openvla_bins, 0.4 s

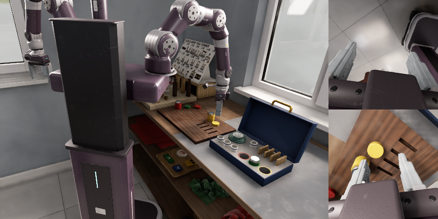R 299 10 1247, -2 91 41, -27 39 -88, 54. L -673 -178 1251, -3 91 42, 97 12 -19, 94. Base. Camera 645, 3 -91 -42

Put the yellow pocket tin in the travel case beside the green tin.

115 113 177 129 129 128 147 128 128 128 128 128 128 255 128 128 128
